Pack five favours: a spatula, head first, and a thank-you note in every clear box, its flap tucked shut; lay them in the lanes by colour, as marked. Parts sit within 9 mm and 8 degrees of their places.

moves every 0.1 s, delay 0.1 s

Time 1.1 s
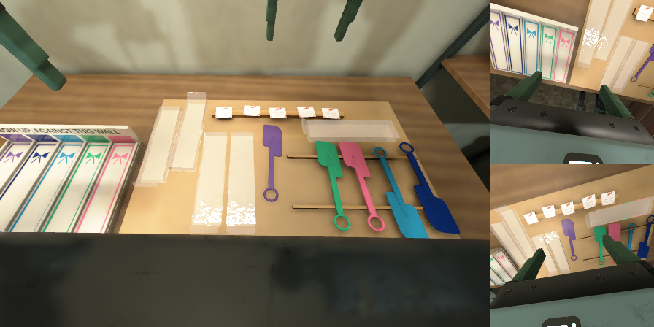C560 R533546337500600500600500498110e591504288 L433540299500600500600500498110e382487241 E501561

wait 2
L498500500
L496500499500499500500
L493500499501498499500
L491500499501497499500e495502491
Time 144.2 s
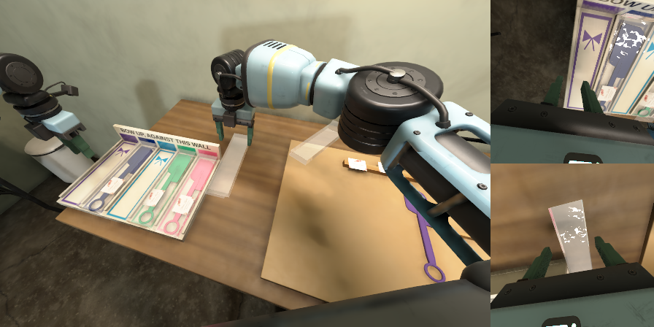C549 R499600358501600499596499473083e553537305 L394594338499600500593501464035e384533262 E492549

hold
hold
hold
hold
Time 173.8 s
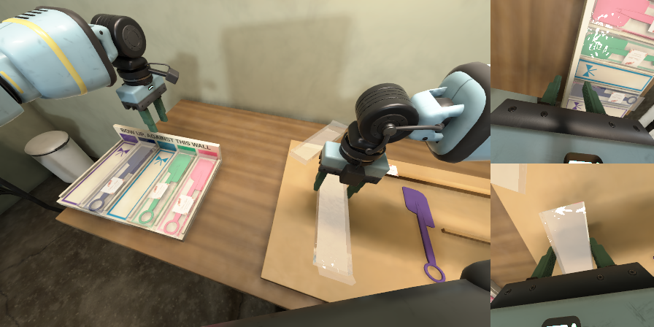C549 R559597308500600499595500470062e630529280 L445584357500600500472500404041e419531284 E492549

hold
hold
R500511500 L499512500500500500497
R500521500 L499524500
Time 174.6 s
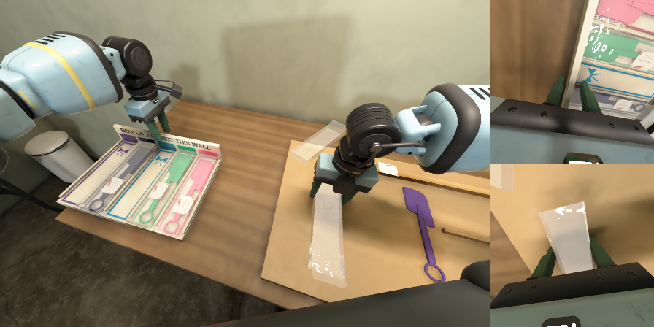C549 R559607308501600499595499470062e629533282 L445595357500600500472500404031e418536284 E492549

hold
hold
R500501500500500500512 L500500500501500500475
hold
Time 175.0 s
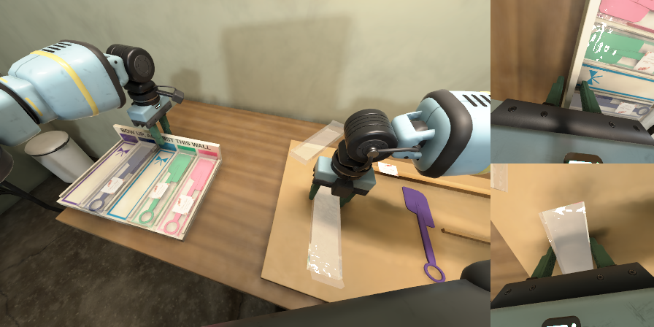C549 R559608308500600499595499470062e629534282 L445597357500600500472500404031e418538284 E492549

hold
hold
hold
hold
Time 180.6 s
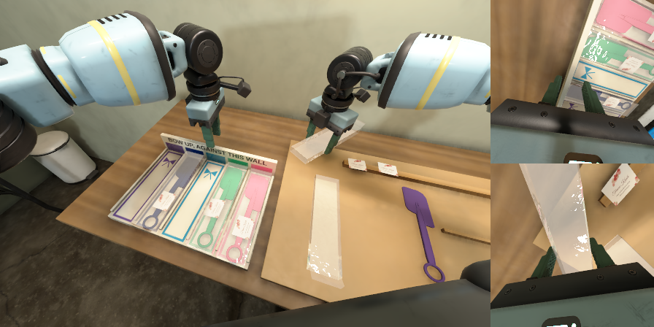C549 R562596347500600499552499415062e614528293 L486585342500600501480501402039e431529287 E492549

R507500478500532500500 L508500487500470500500
R508501478499532500500 L507501486499469500500
R508501479499531500500 L507500486499469500500
R508501479500531500500 L508500487500470500500e499493498
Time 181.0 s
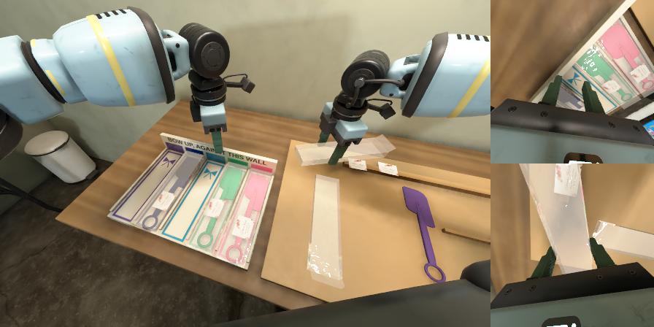C549 R565595337500600500508500400062e622526287 L490584336499600501524501403039e430526286 E492549

R508501479500532500500e513497488 L509500487500470500500e501492498
R508501479500531500500e512497488 L508500486500470500500e500492498
R508501479500531500500e512499488 L508501486500470500500e499492497
R508501479500531500500e513502487 L508501487500470499500
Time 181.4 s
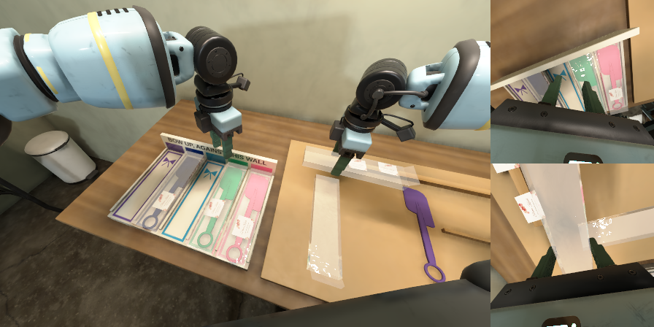C549 R568596328500600500463500407062e628526282 L493584330499600501564501423039e429523285 E492549

R508501479499532500500e513503487 L508500487500471499500
R507501479499532500500e511503488 L507500488500473500500
R507501479500531500500e514509486 L505500490499478500500
R508501479500531500500 L503500494499487500500
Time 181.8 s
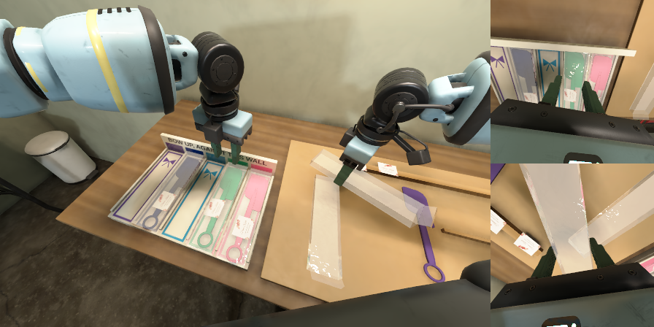C549 R571596319500600499425500434062e633527276 L496585324500600501590501456039e430520285 E492549

R508501479500532500500
R508501479500532500500
R508501479500531500500
R508501479499531500500
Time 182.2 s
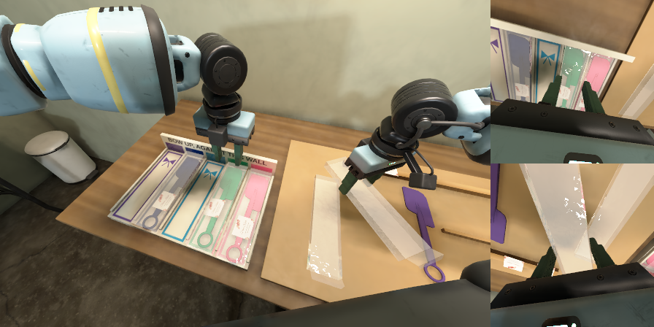C549 R574596309500600500403500475062e639531269 L497585323499600500594501467039e430520285 E492549

R508501480499531500500
R507501482500528500500
R505501484500523500500
R503500490499513500500
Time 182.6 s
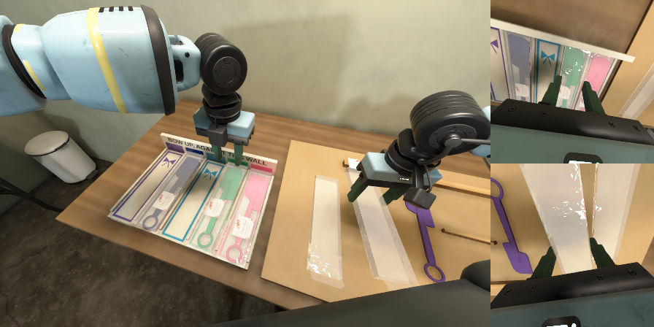C549 R578597301500600500402500519062e644534262 L497585323500600500594501467039e430520285 E492549

hold
hold
R500500501500500500500
hold
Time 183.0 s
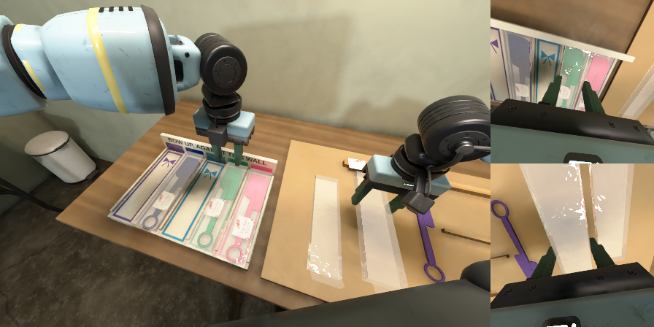C549 R578597298500600499405500530062e645535260 L497585323500600500594501467039e430520284 E492549

R500500500
L501500500
L501500499
hold
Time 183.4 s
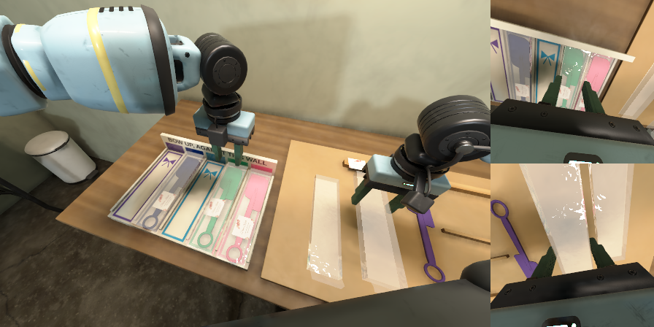C549 R578597298500600499405500530062e645535260 L497585323499600500594501467039e430520285 E492549

hold
hold
hold
hold
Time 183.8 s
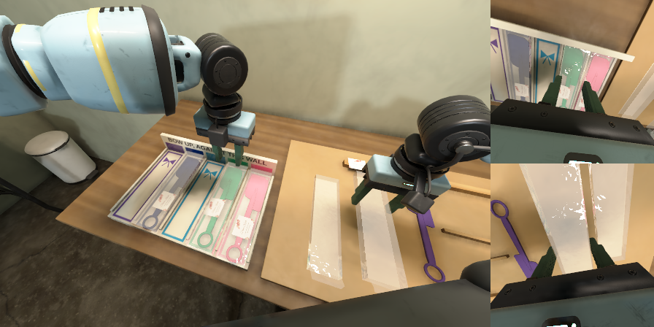C549 R578597298500600499405500530062e645535260 L497585322499600500594501467039e430520285 E492549

hold
hold
hold
hold
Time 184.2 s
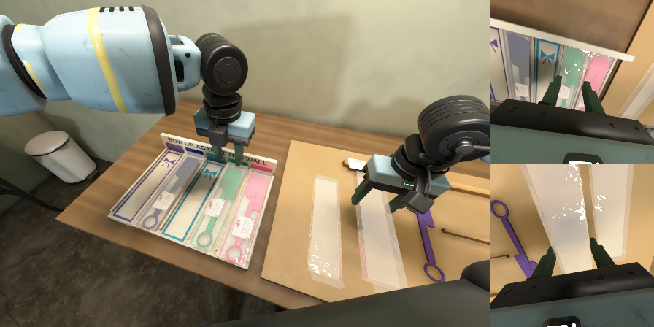C549 R578597298500600499405500530062e645535260 L497585322499600500594501467039e430520285 E492549

hold
hold
hold
hold
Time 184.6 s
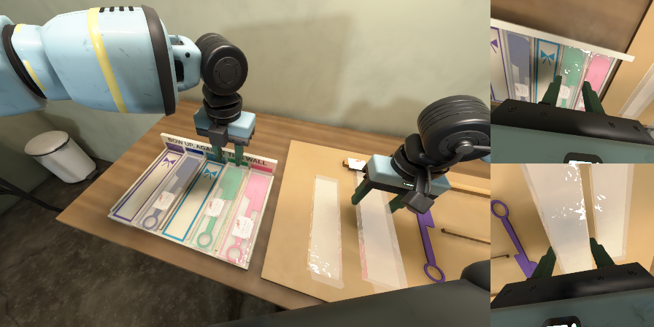C549 R578597298500600499405500530062e645535260 L497585322499600500594501467039e430520285 E492549

hold
hold
hold
hold
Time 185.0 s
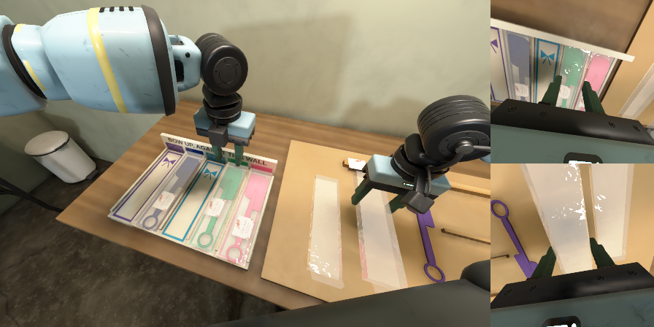C549 R578597298500600499405500530062e645535260 L497585322499600500594501467039e430520285 E492549

hold
hold
hold
hold
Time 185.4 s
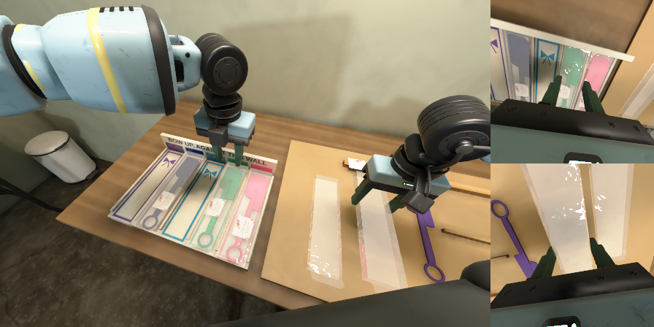C549 R578597298500600499405500530062e645535260 L497585322499600500594501467039e430520285 E492549

hold
hold
hold
hold
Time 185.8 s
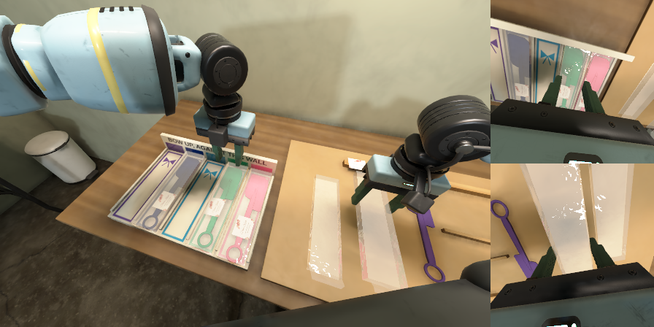C549 R578597298500600499405500530062e645535260 L497585322499600500594501467039e430520285 E492549

hold
hold
hold
hold
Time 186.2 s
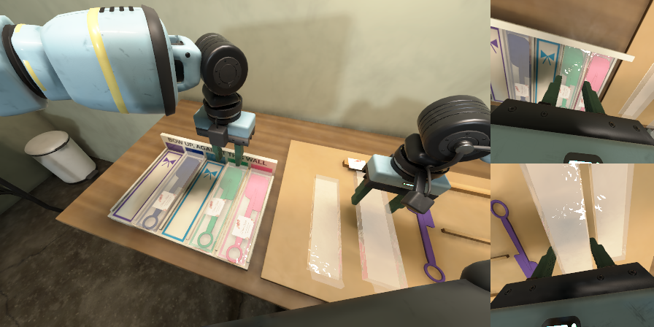C549 R578597298500600499405500530062e645535260 L497585322499600500594501467039e430520285 E492549

hold
hold
hold
hold
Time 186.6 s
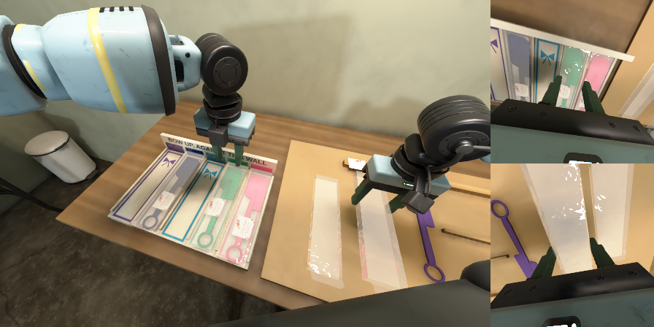C549 R578597298500600499405500530062e645535260 L497585322499600500594501467039e430520285 E492549

hold
hold
hold
hold
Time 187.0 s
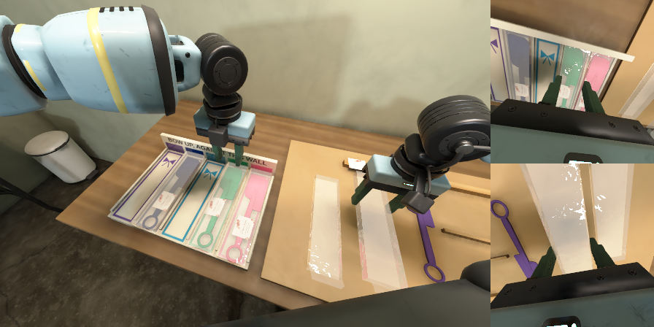C549 R578597298500600499405500530062e645535260 L497585322499600500594501467039e430520285 E492549

hold
hold
hold
hold
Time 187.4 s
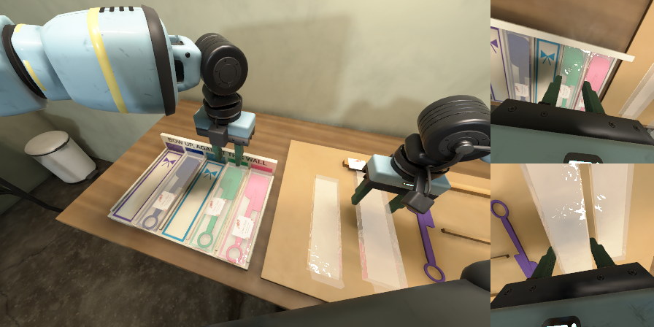C549 R578597298500600499405500530062e645535260 L497585322499600500594501467039e430520285 E492549

hold
hold
hold
hold
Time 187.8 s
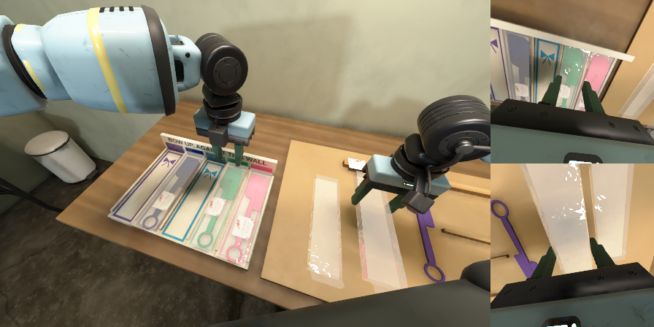C549 R578597298500600499405500530062e645535260 L497585322499600500594501467039e430520285 E492549

hold
hold
hold
hold
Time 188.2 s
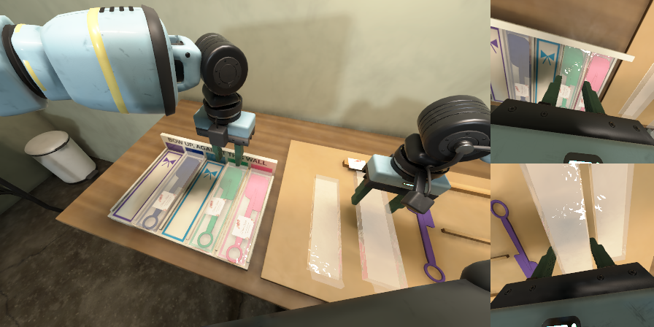C549 R578597298500600499405500530062e645535260 L497585322499600500594501467039e430520285 E492549

hold
hold
hold
hold
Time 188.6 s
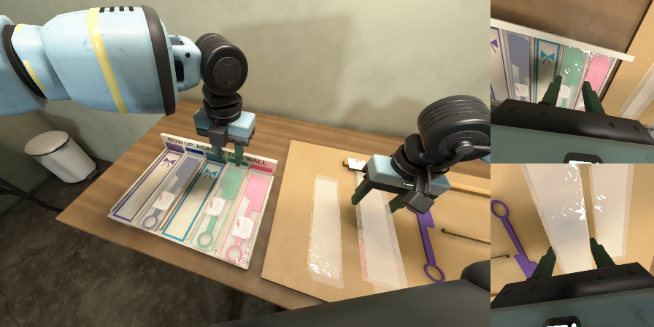C549 R578597298500600499405500530062e645535260 L497585322499600500594501467039e430520285 E492549

hold
hold
hold
hold
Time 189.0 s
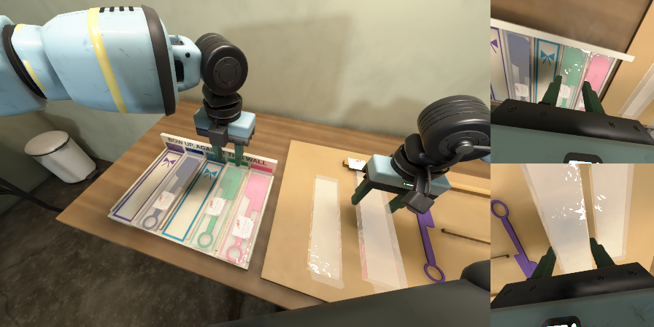C549 R578597298500600499405500530062e645535260 L497585322499600500594501467039e430520285 E492549

hold
hold
hold
hold
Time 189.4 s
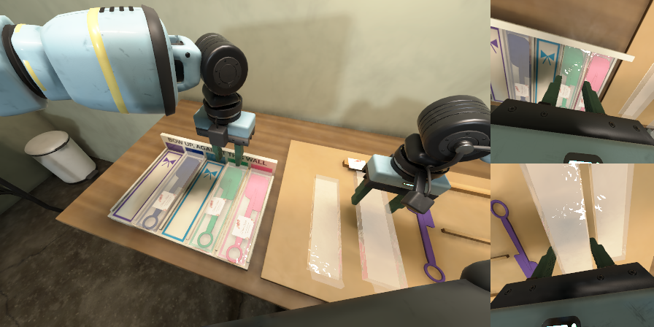C549 R578597298500600499405500530062e645535260 L497585322499600500594501467039e430520285 E492549

hold
hold
hold
hold
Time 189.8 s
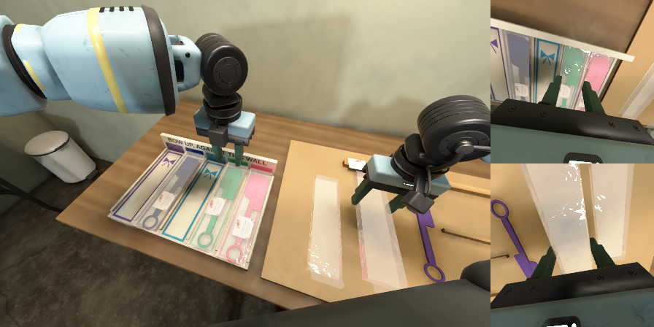C549 R578597298500600499405500530062e645535260 L497585322499600500594501467039e430520285 E492549

hold
hold
hold
hold
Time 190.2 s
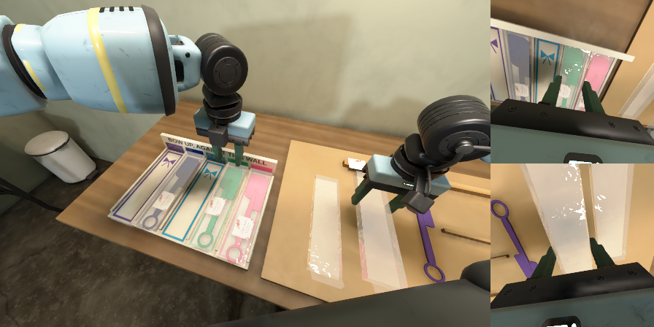C549 R578597298500600499405500530062e645535260 L497585322499600500594501467039e430520285 E492549

hold
hold
hold
R500502500 L500501499
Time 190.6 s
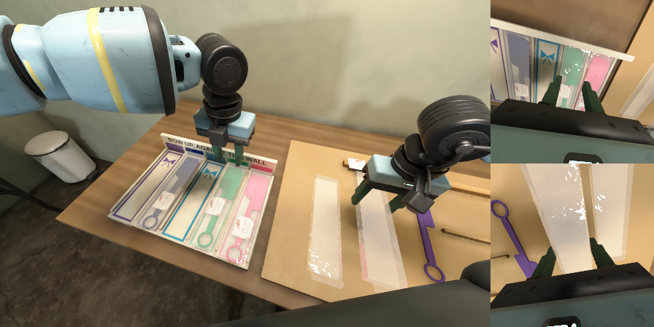C549 R578597298500600499405500530062e645535260 L497585322499600500594501467039e430520285 E492549

R500509500 L498507493
R500516500 L495514485
R500519500 L492523477
R499519499 L490528473
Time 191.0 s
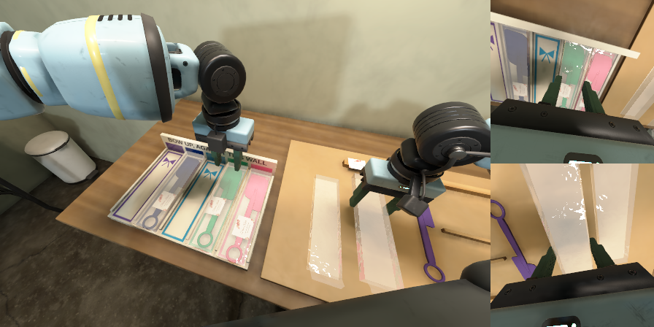C549 R578600298500600499405500530062e645536261 L496588319500600500594501467039e428520284 E492549

R500516499 L492529478
R500513500 L496527487
R500509500 L499521495
R500505501500500500512 L499514499
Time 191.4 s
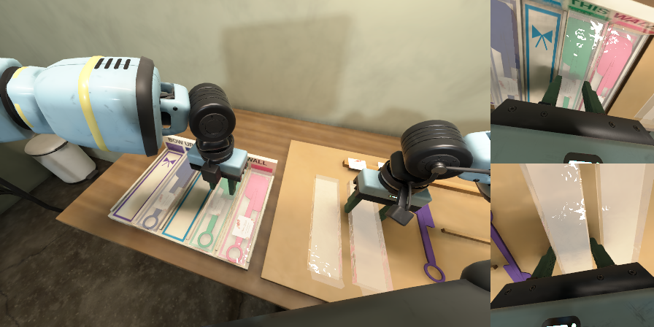C549 R578607298500600499405500530062e645538262 L493599310500600501594500467039e423525284 E492549

R500501500 L500506500
Le502497500
hold
R500499500500500500503 L500501499
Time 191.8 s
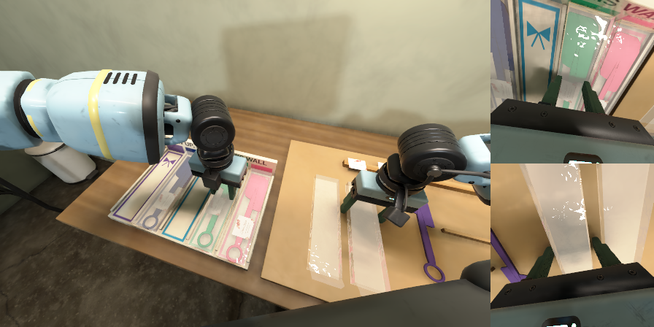C549 R578608298500600499405500530074e644538262 L493603310500600501594500467039e423527285 E492549

R500491500 L499501495
R500482500500500500503 L497501491
R500474500 L495502487
R500471500 L495502486
